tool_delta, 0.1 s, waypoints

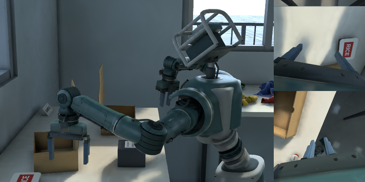R 144 521 2004, -11 98 15, 82 0 57, 30. L -219 530 1306, -2 100 -2, -97 -2 24, 110. Base. Camera 668, 0 22 97, 100 -1 0

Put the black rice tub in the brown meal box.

R501500500500500499500 L505578509502498472499 B500500500
